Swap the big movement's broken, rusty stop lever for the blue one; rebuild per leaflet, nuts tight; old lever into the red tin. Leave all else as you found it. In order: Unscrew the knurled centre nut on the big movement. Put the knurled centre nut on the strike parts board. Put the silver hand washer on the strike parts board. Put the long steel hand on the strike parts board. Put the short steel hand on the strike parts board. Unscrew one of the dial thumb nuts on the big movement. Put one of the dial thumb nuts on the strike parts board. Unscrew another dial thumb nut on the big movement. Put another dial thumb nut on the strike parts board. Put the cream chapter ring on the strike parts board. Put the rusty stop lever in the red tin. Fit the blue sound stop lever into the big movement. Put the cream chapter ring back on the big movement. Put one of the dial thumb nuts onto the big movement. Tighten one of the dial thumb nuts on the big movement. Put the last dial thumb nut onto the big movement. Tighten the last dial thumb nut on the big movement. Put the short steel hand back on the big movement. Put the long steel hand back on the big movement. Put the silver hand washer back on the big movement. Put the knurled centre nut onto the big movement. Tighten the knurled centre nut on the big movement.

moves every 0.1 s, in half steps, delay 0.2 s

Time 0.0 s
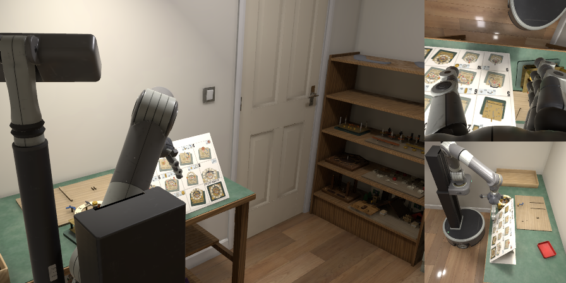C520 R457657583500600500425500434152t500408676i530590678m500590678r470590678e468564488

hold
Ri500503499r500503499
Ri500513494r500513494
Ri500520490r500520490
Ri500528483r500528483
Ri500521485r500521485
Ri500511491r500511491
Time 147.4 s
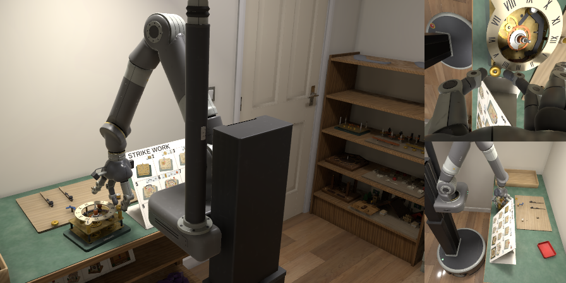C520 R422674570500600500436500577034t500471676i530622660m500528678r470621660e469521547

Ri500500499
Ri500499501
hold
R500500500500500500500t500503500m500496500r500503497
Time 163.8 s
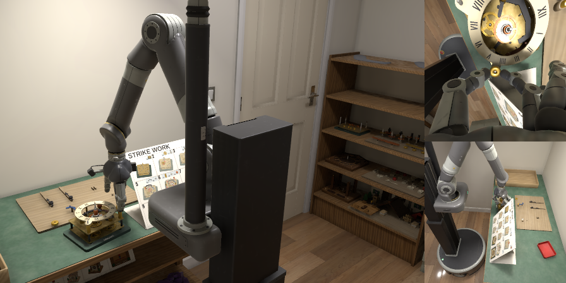C520 R422675570500600500464500593020t500477676i530613667m500520678r470612667e468521546

Rr500505497
Ri500505497r500502499
Ri500502499
Ri500502499
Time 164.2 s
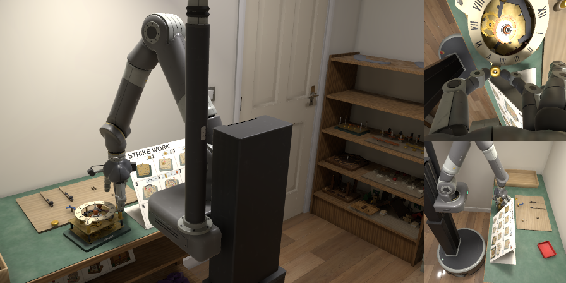C520 R423675570500600500464500593020t500478676i530616665m500520678r470616665e468521546

Ri500502499
hold
hold
hold
R500502500500456500500
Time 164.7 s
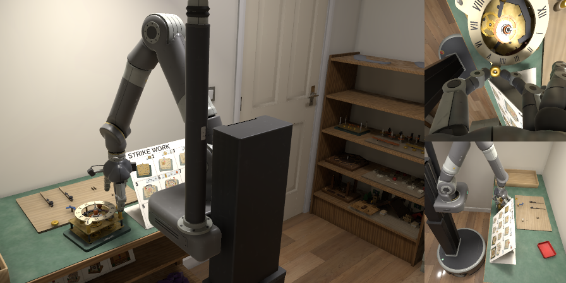C520 R422675570500600500464500593020t500478676i530618663m500520678r470616665e468521546

R498502500500412500500
R498502500500400500500
R498502500500400500500
R499502498500398500500
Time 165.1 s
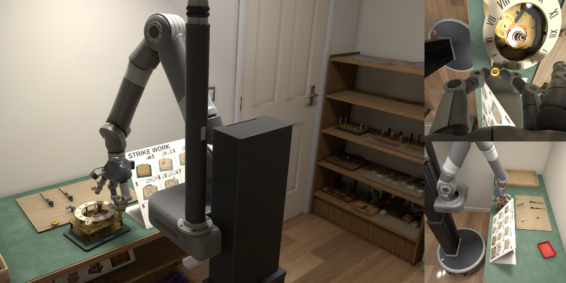C520 R422675570500600500429500570020t500478676i530619662m500520678r470616665e469521548

R499502498500398500500
R500502498500400500500
R501502496500400500500
R501502496500398500500
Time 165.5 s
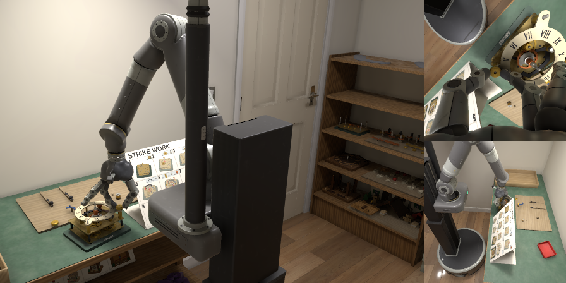C520 R422675570500600500400500499020t500477676i530619662m500520678r470616665e472522553

R501502496500398500500
R503502497500400500500
R503502497499400498500
R503504497500400498500
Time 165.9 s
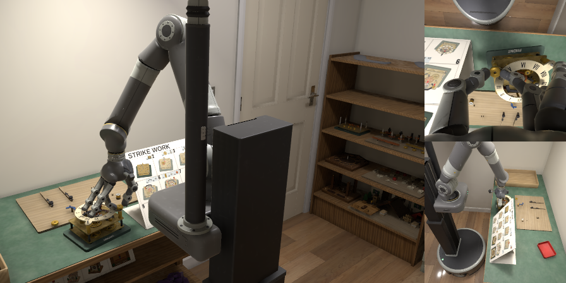C520 R422674570499600500430500429020t500477676i530619662m500520678r470616665e476523559

R505504497500400500500
R505502497500398500500i500504496
R505502497499398498500t500505499
R505504497499400498500i500504496
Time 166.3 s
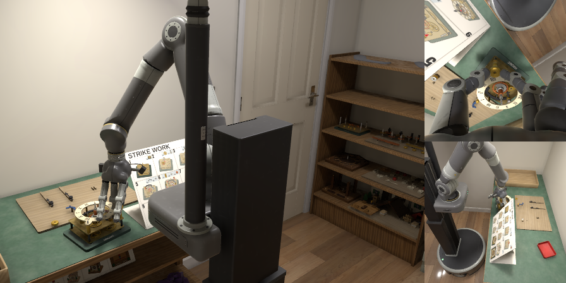C520 R422674570499600500500500400020t500477676i530619662m500520678r470616665e480525565

R506504499500408500500
R506502499500444500500t500506498i500501500m500491497
Ri500500501
R502504499498498500500i500501499
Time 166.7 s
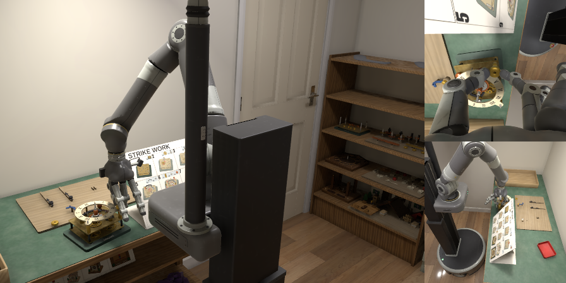C520 R422674569499600500565501424020t500476676i530623658m500519678r470616665e484528571

hold
hold
R504502499t500505499i500503498m500493498
R504500499500504498500t500502499i500503498m500498499r500501500
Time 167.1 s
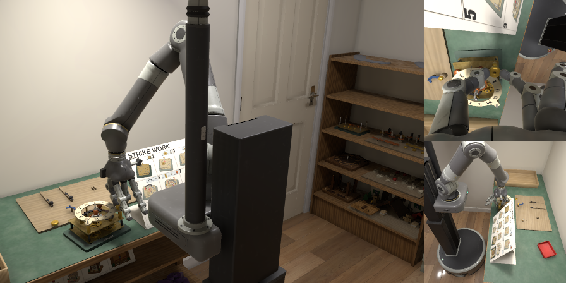C520 R422674569499600500568500427020t500476676i530621660m500519678r470616665e485528572

R504498499500520498500t500499500m500501500r500501500
R502500499500542498500t500498500m500502500e497496493
R502500499500568500500t500497500m500504500
R500500500500586500500t500496500m500505500r500499501
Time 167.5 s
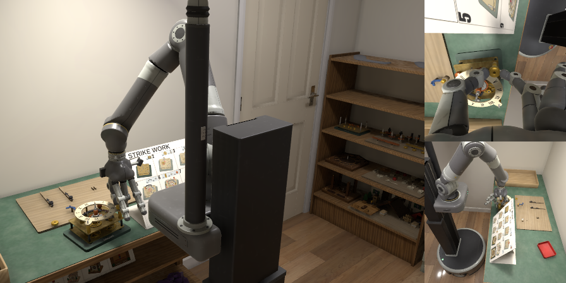C520 R422674569500600500560500420022t500475676i530622659m500520678r470617664e485528571

R500500500498594500500t500495499i500502498m500506500r500504497
R498500500498596500500t500497499i500503497r500506495
R500498500500596500500r500506495
R500498500500594500500i500504496r500505495
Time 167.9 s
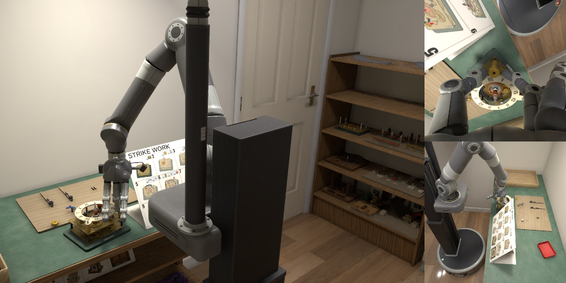C520 R422674569500600500497500400032t500471676i530621660m500526678r470618663e482526567

R500500500500594500500i500505496r500504497
R498500501500596500500r500503497
R500500502500596500500
R500500502500594500500i500501499
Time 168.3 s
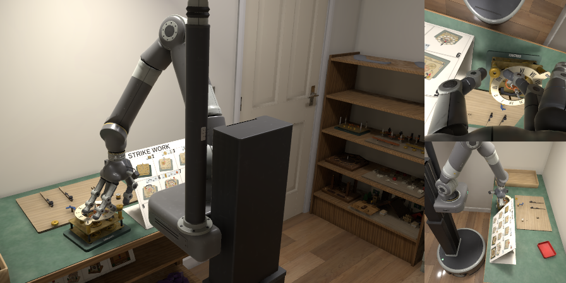C520 R422674569500600500430500428034t500470676i530623659m500527678r470622659e478523561

R500500500500594500500
R500500500500594500500
R500498500500594500500
R500498502500594500500
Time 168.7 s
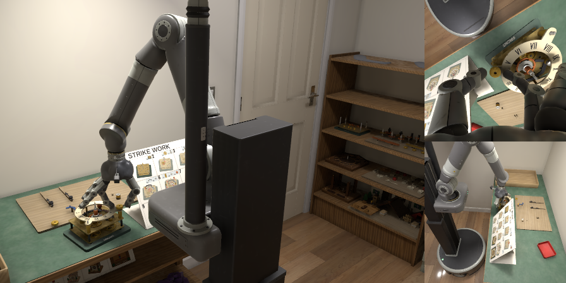C520 R422674570500600500400500494034t500470676i530625657m500527678r470625657e474522555

R501500502500596500500
R500502500500596500500
R500502500500594502500
R502502500500588502500
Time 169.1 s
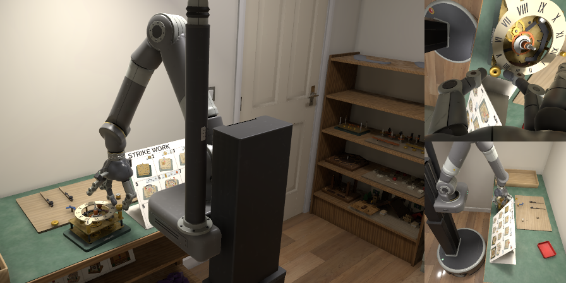C520 R422674570500600500423500563034t500470676i530625657m500527678r470625657e471521550

R502502500500552500500
R500502500500516500500
hold
hold
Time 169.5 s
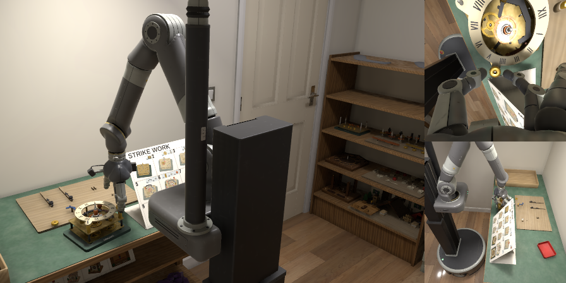C520 R422675570500600500464500593034t500470676i530625657m500527678r470625657e468521546

Rt500504500m500496500
Rm500495500
Rt500504500
Rt500504500m500495500
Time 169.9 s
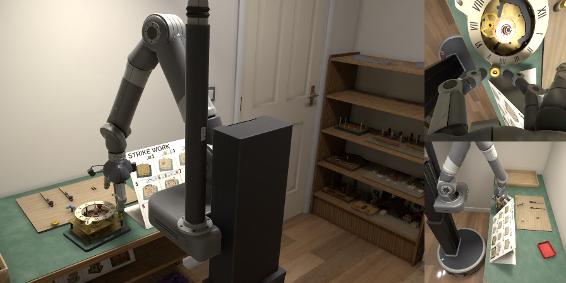C520 R422675570500600500464500593031t500471676i530625657m500526678r470625657e468521546

Rt500504500m500495500
Rt500504500m500499500
Rt500501500m500498499
Rt500503499i500497503m500493498r500497503
Rt500505498i500493506m500489496r500493506
Ri500493506m500489496r500493506
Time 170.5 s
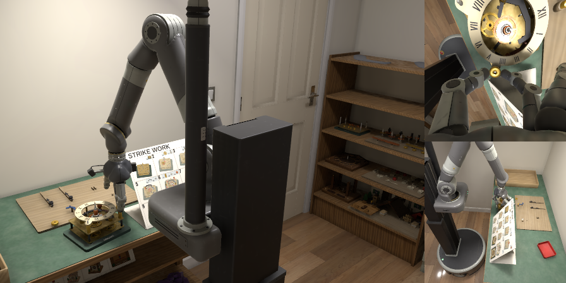C520 R422675570500600500464500593023t500476676i530625657m500522678r470625657e468521546

Rt500506498i500492506m500489496r500492506
Ri500492506r500492506
Ri500492506r500492506
Ri500492505r500492505
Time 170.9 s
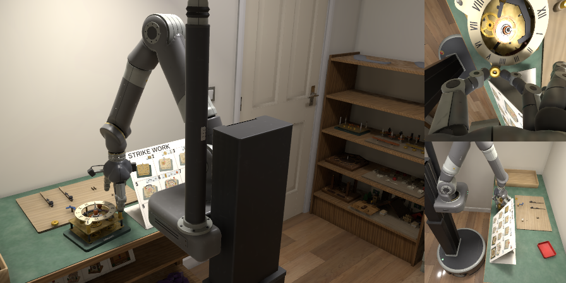C520 R422675570500600500464500593021t500476675i530618663m500520678r470617663e468521546

Ri500492505r500492505
Ri500503498r500504497
Ri500505497r500505497
hold
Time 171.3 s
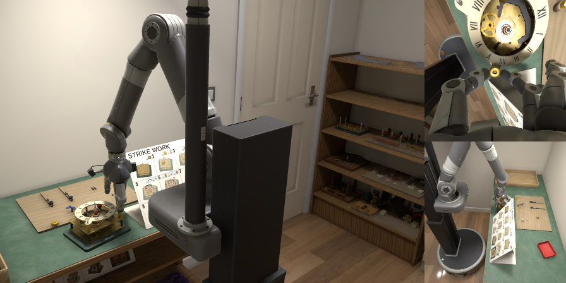C520 R422675570500600500464500593021t500476675i530607670m500520678r470607670e468521546

Ri500505497r500505497
Ri500505497r500505497
Ri500504497r500504497
hold
hold
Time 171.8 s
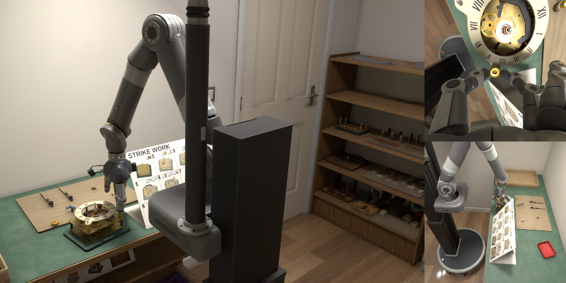C520 R422675570500600500464500593021t500476675i530615665m500520678r470616665e468521546

hold
hold
R500500500500456500500
R500500500500414498500
R500500498500400498500
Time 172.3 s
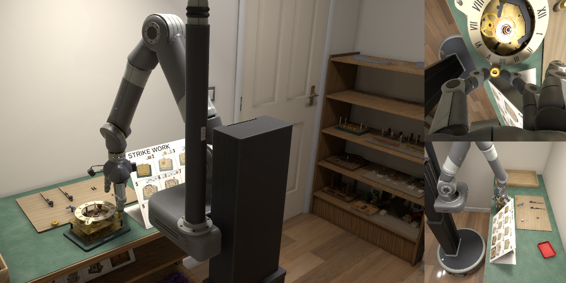C520 R422675570500600500464500593021t500476675i530614666m500520678r470615665e468521546

R499500498500398500500
R500500498500400500500
R500500498500400500500
R501500496500400500500
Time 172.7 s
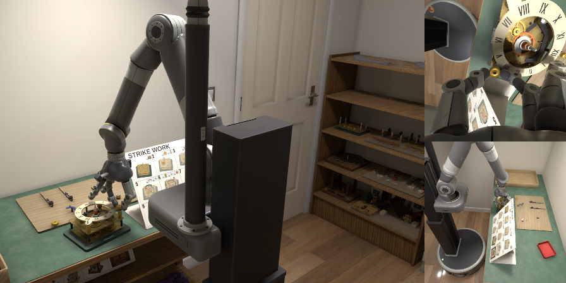C520 R422675570500600500411500546021t500476675i530614666m500520678r470615665e471521551

R500500498500400500500
R502500499500400500500
R502500499500400500500e521508534
R502502499500400500500
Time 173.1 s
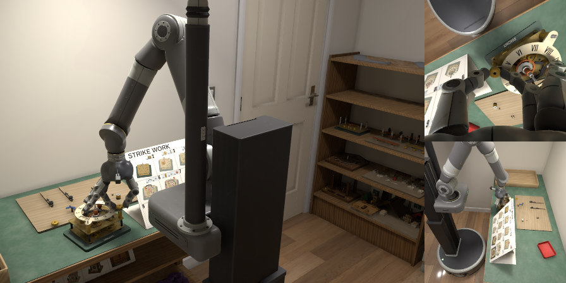C520 R422675570500600500404500470021t500476675i530614666m500520678r470615665e474522556

R502502499500400500500
R502500499500400498500
R502500499500400498500
R502502500500400500500
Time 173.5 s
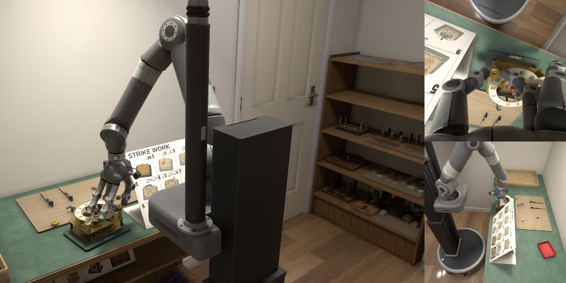C520 R422675569500600500453500412020t500476675i530614666m500520677r470615665e479524563

R502502499500400500500
R502500499500400500500
R500502498498408500500i500502499r500502499
R500502498498444500500
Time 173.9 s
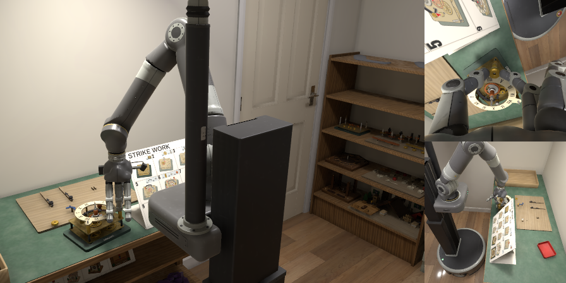C520 R423675569500600500529500404020t500476676i530614666m500519677r470615665e482527569

R500500498500482500500t500506498m500492497
Ri500502499r500502498
R500502498i500502498r500503497
Rt500505499i500501499m500494498r500502498
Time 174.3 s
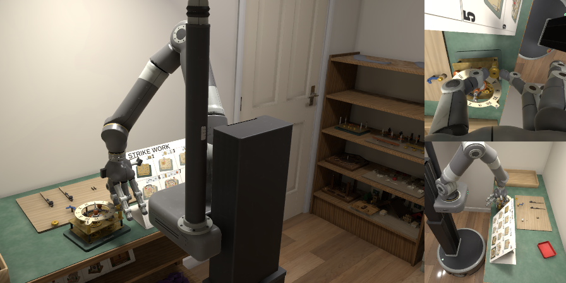C520 R423674570500600500568500427020t500475676i530615665m500518677r470616664e485529572

R500500498t500502500i500499500m500498500r500500501
R500498498500504500500t500499500m500501500r500498502
R500498498500520500500t500498500i500503498m500502500
R500498498500540500500t500497500i500505496m500503500
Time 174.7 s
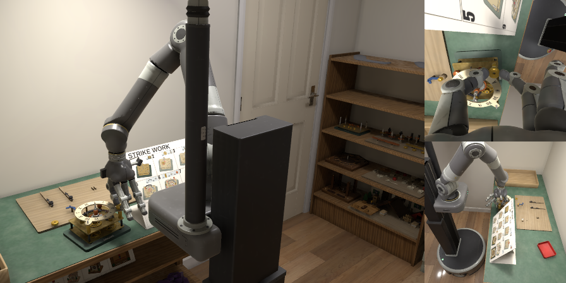C520 R423674569500600500568500426021t500474676i530613667m500519677r470618662e485528572

R498498500500564500500t500496500i500505496m500504500
R500498500500584500500t500497499i500503498
R500500500500594500500t500499499i500505496m500504500r500502498
R498500500500594500500m500504501r500505496
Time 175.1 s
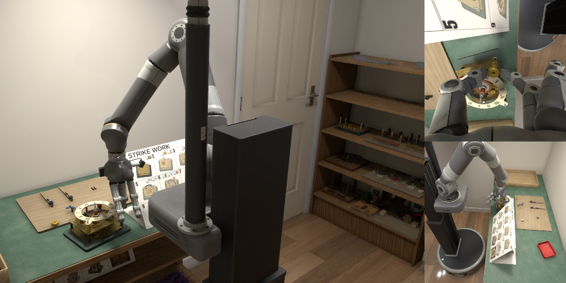C520 R423674569500600500543500410027t500471676i530612667m500522677r470616664e483527569

R498498501500594500500i500505496r500507494
R500500502500594500500i500505496m500502500r500506495
R500500502500594500500
R498500500500594500500i500505496m500501500r500502498
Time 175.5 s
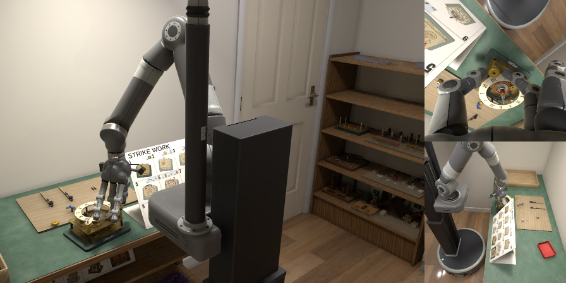C520 R422674569500600500471500404032t500470675i530613667m500526678r470620661e479524563

R500500500500592500500i500505496
R500498502500592500500i500505496r500501499
R500498502500594502500i500505496
R500500500500594502500i500505496
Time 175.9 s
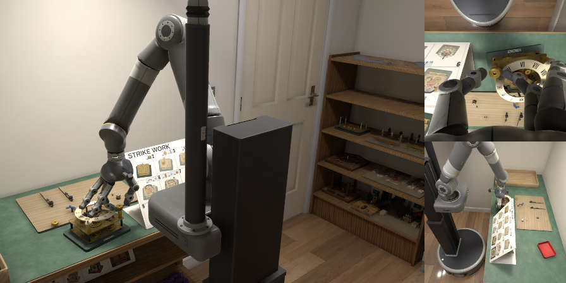C520 R422674569500600500415500448033t500470675i530617664m500527678r470624658e476523558

R500502500500592500500i500505495
R500504502500586500500
R500504502500554500500i500504496
Ri500503497
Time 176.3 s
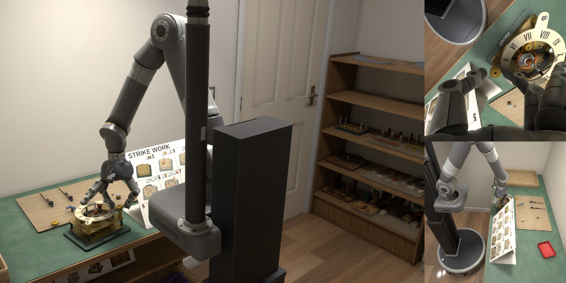C520 R422674570500600500402500518033t500470675i530621660m500527678r470625657e472521553

Ri500503497
hold
Rt500503500i500505495m500496500
Rt500504500m500495500
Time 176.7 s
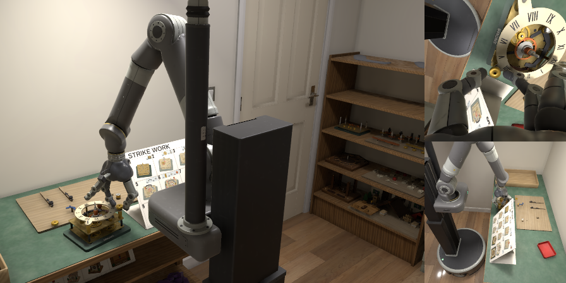C520 R422675570500600500409500541033t500470675i530620661m500527678r470625657e471521551

Rm500495500
Rt500504500m500495500
Rt500504500m500495500
Rt500504501m500500499
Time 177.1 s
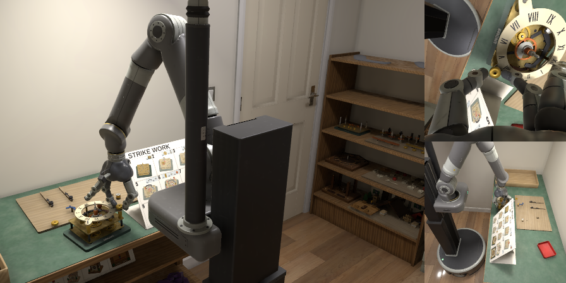C520 R422675570500600500409500540025t500474675i530619662m500522678r470625657e471521551

Rt500499500m500498499
Rt500502499i500504497m500493498r500497503
Rt500505498i500499500m500488497r500493506
Ri500495504r500493506
Rt500506498i500492506r500492506
R502500499i500492506r500492506
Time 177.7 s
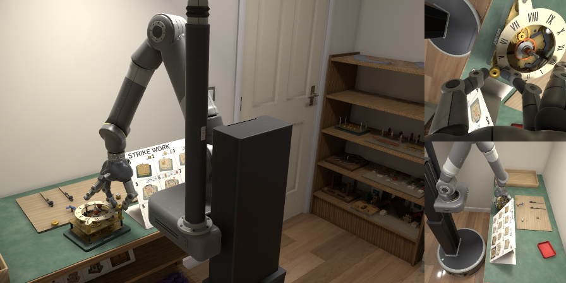C520 R422675570500600500408500540022t500476675i530620661m500520678r470622659e471521551

Ri500492505r500492506
Ri500492505m500489496r500492505
Ri500492505r500492505
Ri500505497r500504497
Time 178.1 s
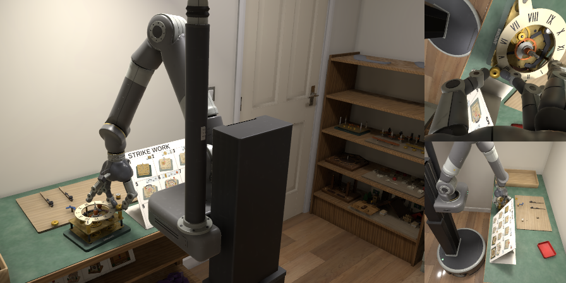C520 R422675570500600500408500540021t500476675i530611668m500520678r470612667e471521551

Ri500505497r500505497
hold
Ri500505497r500505497
Ri500505497r500505497
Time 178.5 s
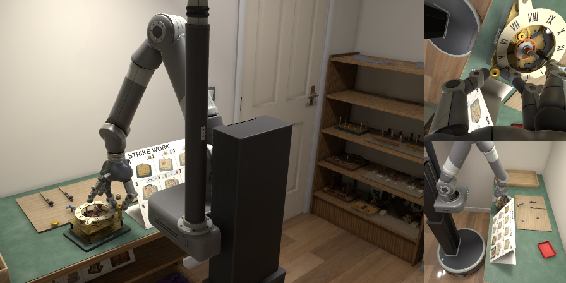C520 R422675570500600500408500540021t500476675i530610669m500520678r470611668e471521551

Ri500505497r500504497
hold
hold
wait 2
R502500499500454500500
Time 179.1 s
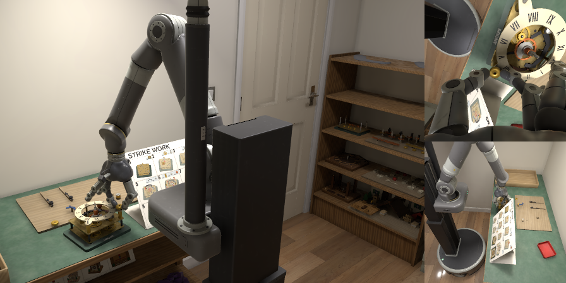C520 R422675570500600500408500540021t500476675i530616664m500520678r470615665e471521551

R502500499500408500500
R502500499500394500500e521508534
R502500499500392498500
R502500499500392498500
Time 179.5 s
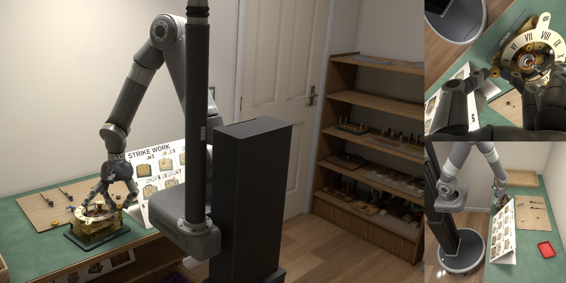C520 R422675570500600500400500497021t500476675i530616664m500520678r470615665e472522554

R503500497500392500500
R502500499500392500500
R502500499500392500500
R502500499498392500500
